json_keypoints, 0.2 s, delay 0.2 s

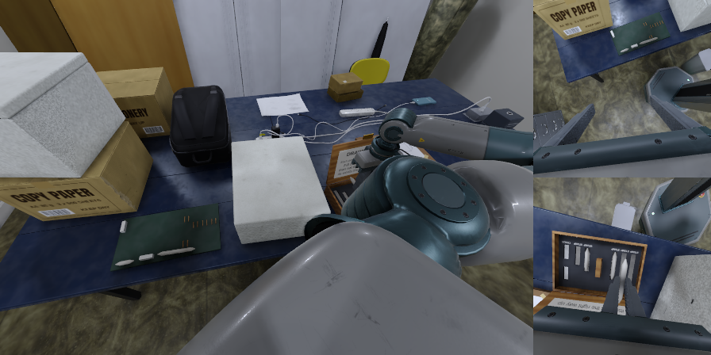R 162 -571 885, 0 1 -100, 49 87 0, 12. L 372 414 1114, 21 -22 -95, -71 -70 0, 128. Base. Head -45 52. Camera 104 -53 1449, 44 -44 -78, -70 -71 0
{"right": {"points": [162.0, -572.3, 1005.0, 153.7, -585.4, 885.0, 169.3, -557.3, 885.1]}, "left": {"points": [347.0, 440.2, 1228.0, 319.6, 362.4, 1113.6, 425.0, 466.2, 1113.4]}, "base": [0.0, 0.0, 0.000], "head": [-0.779, 0.901]}

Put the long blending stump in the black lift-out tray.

{"right": {"points": [152.9, -569.3, 953.3, 145.9, -581.7, 833.3, 160.1, -556.2, 833.4]}, "left": {"points": [347.2, 440.0, 1228.0, 319.7, 362.2, 1113.7, 425.1, 466.1, 1113.5]}, "head": [-0.776, 0.899]}
